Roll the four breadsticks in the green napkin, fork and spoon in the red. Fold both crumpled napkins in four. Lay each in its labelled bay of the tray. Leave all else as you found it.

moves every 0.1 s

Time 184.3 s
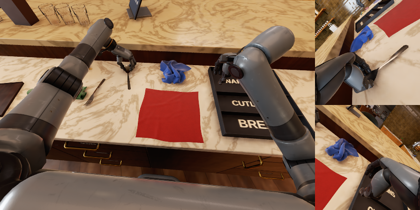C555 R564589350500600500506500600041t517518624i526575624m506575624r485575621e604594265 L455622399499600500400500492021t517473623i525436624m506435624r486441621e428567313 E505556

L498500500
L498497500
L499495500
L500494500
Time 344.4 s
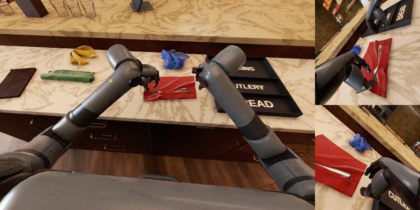C555 R550606357500600499506501600037t517520623i526574624m506574625r485574621e594602268 L492609351500600500430500429011t517474623i525436624m506456574r487460566e414601282 E505556

L507501496500516500500
L506502496500516500500i500498500
L506502496500515500500
L506502496500515500500
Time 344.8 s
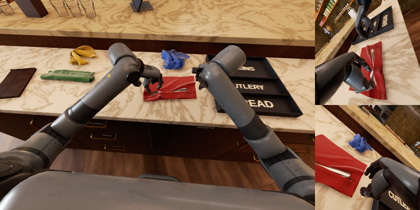C555 R550606357500600499506501600037t517520623i526574624m506574625r485574621e594602268 L495610349500600501415500447016t517476624i526431625m506456575r487460566e413599284 E505556

L507501495499516500500
L506502496499516500500
L506502497500516500500
L506502496500516500500
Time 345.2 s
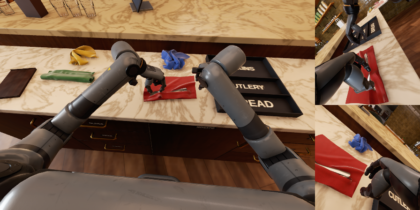C555 R550606357500600499506501600037t517520623i526574624m506574625r485574621e594602268 L497610347500600500406500467016t517476624i526431625m506456575r487460566e414597287 E505556

L505502496500515500500
L505502497500514500500
L505503498500513500500
L504502498500511500500
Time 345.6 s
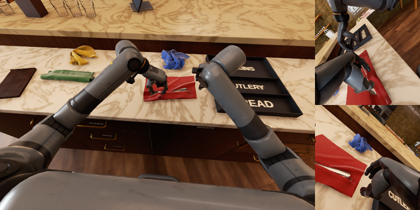C555 R550606357500600499506501600037t517520623i526574624m506574625r485574621e594602268 L500611346500600501400500491016t517476624i526431625m506456575r487460566e415595290 E505556

L502501498499508500500
L501500499
L501500500500501500500
hold
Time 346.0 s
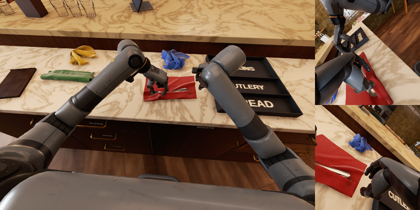C555 R550606357500600499506501600037t517520623i526574624m506574625r485574621e594602268 L501612346500600500400500498016t517476624i526431625m506456575r487460566e416594291 E505556

hold
L501501501
L502503502
L503505503
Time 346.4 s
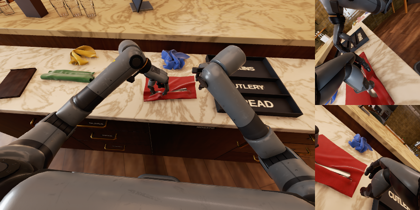C555 R550606357500600499506501600037t517520623i526574624m506574625r485574621e594602268 L501613346500600500400500498016t517476624i526431625m506456575r487460566e417595291 E505556

L504506503
L504507503
L502508503
L501509501
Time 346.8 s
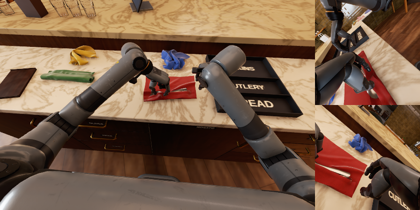C555 R550606357500600499506501600037t517520623i526574624m506574625r485574621e593602268 L503616347500600500400500498016t517476624i526431625m506456575r487460566e418595291 E505556

L500508500
L500506500
L500505500
hold
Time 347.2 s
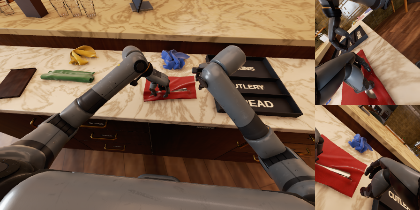C555 R550606357500600499506501600037t517520623i526574624m506574625r485574621e594602268 L503619347500600500400500498016t517476624i526431625m506456575r487460566e418596291 E505556

hold
hold
Lt500494500i500506500
hold
Lt500494500i500506500
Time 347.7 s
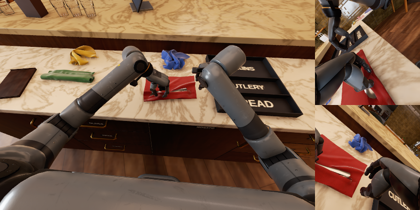C555 R550606357500600499506501600037t517520623i526574624m506574625r485574621e594602268 L503619347500600500400500498010t517472624i525435625m506456575r487460566e418596291 E505556

Lt500495500i500506500
Lt499495500i499506500
Lt499495500i499506500
Lt500495500i500507500
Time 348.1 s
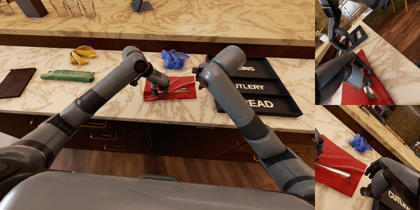C555 R550606357500600499506501600037t517520623i526574624m506574625r485574621e594602268 L503619347500600500400500498001t517466624i525442625m506456575r487460566e418596291 E505556

Lt500494500i499507500
Lt500494500i499507499
Lt500494500i499508498
Lt500494499
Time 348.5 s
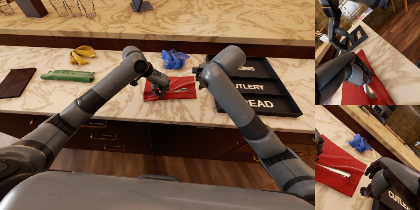C555 R550606357500600499506501600037t517520623i526574624m506574625r485574621e594602268 L503619347500600500400500498000t516462625i524448625m506456575r487460566e418596291 E505556

Lt501492499
Lt501489496i499510496m500500499r500500499
Lt503481493i499517492m500500497r500500497
Lt504476491i498523489
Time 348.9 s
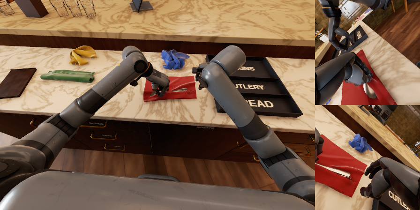C555 R550606357500600499506501600037t517520623i526574624m506574625r485574621e594602268 L503619347500600500400500498000t514458624i524450625m506456574r487460565e418596291 E505556

Lm500500497r500500497
Lt506483493m500500497r500500497
Li499515492m500500497r500500497
Lt507484493m500500497r500500497
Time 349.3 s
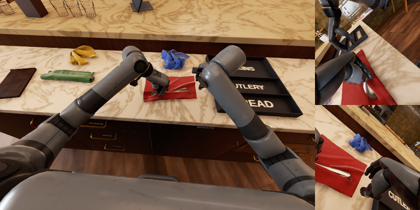C555 R550606357500600499506501600037t517520623i526574624m506574625r485574621e594602268 L503619347500600500400500498000t512452622i523456623m506455571r487460561e418596291 E505556

Lm500500497r500500497
Lm500500497
Lm500500497r500499498
Lm500500497
Lm500500497r500499499
Lm500500497r500499499
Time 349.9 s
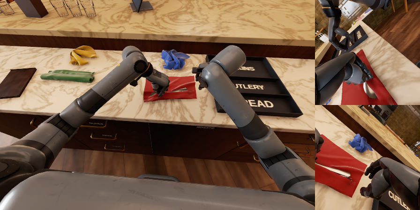C555 R550606357500600499506501600037t517520623i526574624m506574625r485574621e594602268 L503619347500600500400500498000t512452622i523456623m506454567r487459558e418596291 E505556

Lm500500497r500499499
L500499500r500499499
L500496500
L500493501m500501498
L500493501
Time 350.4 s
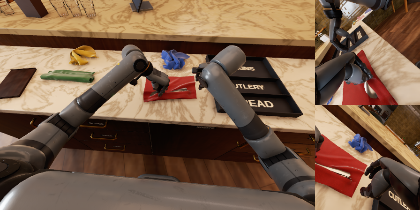C555 R550606357500600499506501600037t517520623i526574624m506574625r485574621e594602268 L503617348500600500400500498000t512452622i523456623m506454565r486457556e418595291 E505556

L500494501
L500494501
L500494501t505504501i500496501m500501500r500500501
Lt504505501i500495502m500502504r500501504
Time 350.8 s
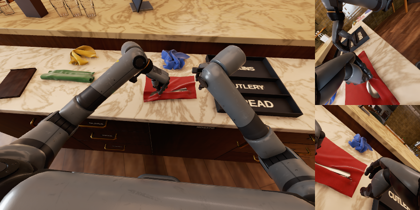C555 R550606357500600499506501600037t517520623i526574624m506574625r485574621e594602268 L503614348500600500400500498000t512453622i523455623m506455564r486457557e418594292 E505556

Lt504502500i500496501m500502506r500502506
Li500499501
Lt503499499
L499499502t503499500
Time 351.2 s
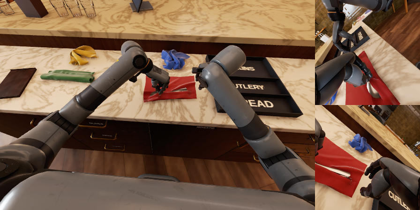C555 R550606357500600499506501600037t517520623i526574624m506574625r485574621e594602268 L503614348500600500400500498000t512455622i523453624m506457570r487459562e418594292 E505556

L497496506m500500499r500500499
L495494510t503500500
L494493511i500498501
L494493510t502500500
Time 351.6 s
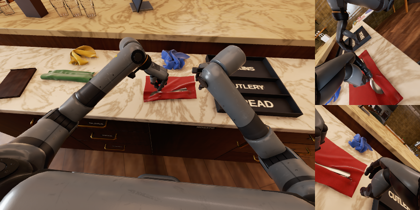C555 R550606357500600499506501600037t517520623i526574624m506574625r485574621e594602268 L501612351500600500400500498000t512455622i523453624m506457569r487459562e418593294 E505556

L494493510t502500500
L495494508
Lt502503500i501495501m500500501r500500501
Lm500500502r500500502
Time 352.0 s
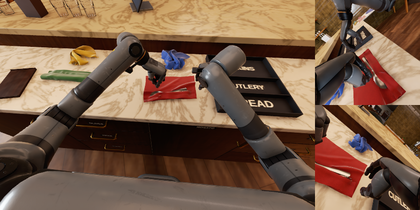C555 R550606357500600499506501600037t517520623i526574624m506574625r485574621e594602268 L499610355500600500400500498000t511456621i523453624m506457569r487459562e418591296 E505556

L500500500m500500503r500500503
Lt502500500i501496501r500500502
Lm500499500r500500499
Lt500499500m500499498
Lt499501500i501492503m500500499
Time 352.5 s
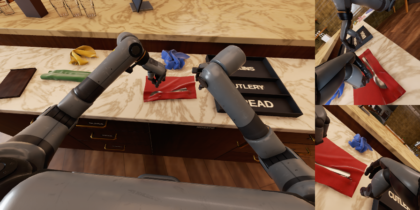C555 R550606357500600499506501600037t517520623i526574624m506574625r485574621e594602268 L499610355500600500400500498000t511457621i523455623m506456571r487459563e418591296 E505556

L500500500t500516504i502477506m500500515r500502507
Lt499536504i504457505m500484540r500498531
Lt499546501i505451499m500453550r499472554
Lt502539497i504459494m500443536r495435549
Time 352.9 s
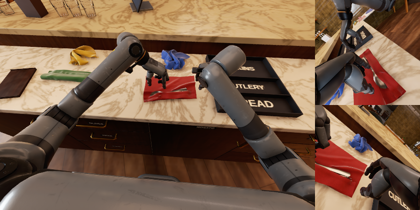C555 R550606357500600499506501600037t517520623i526574624m506574625r485574621e594602268 L499610355500600500400500498042t509488625i527417629m506442611r487458595e418591296 E505556

Lt505524496r495437526
Lt505513497m500481501
Lm500489500r499486498
Lt502503500m500493500
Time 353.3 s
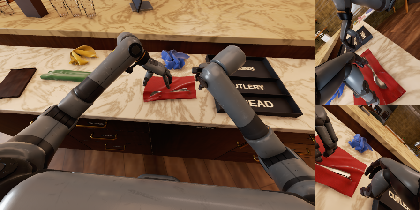C555 R550606357500600499506501600037t517520623i526574624m506574625r485574621e594602268 L499610355500600500400500498096t515513621i529397625m506396625r482394621e418591296 E505556

hold
hold
R501500501500498500500 L499500501t501496502i500501501m500503500r500503500
R501500503500495500500 L499500503t501491502i499507500m500509500r501509500
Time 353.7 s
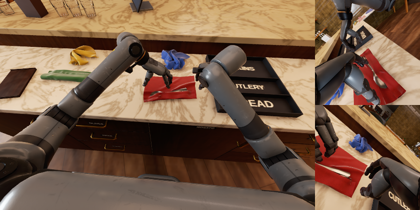C555 R550606357500600499504501600037t517520623i526574624m506574625r485574621e594601268 L499610355500600500400500498096t516512622i529398625m506395625r482395621e419591296 E505556

R500500506500490500500 L498500505500501500500t501487502i499511500m500512500r501511500
R500500508500487501500 L497500506t501488501i499511500m500511500r501511500
R500500509500485501500 L496499507t500488500i499511500m500512500r501511500
R500500509500484500500 L496499507t500489500i499511500m500512500r501511500
